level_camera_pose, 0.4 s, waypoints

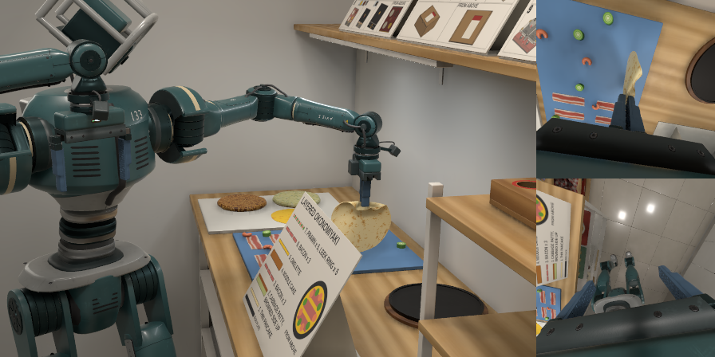R -305 314 1188, 0 100 0, -77 0 -64, 110. L 258 533 1783, -1 100 1, 16 1 -99, 3. Base. Camera 711, 0 25 97, 100 0 0
R424578547500600500423500436110 L564633696499600501516501401003 B500500500

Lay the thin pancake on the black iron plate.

L564633696499600501516501401006 B506494451
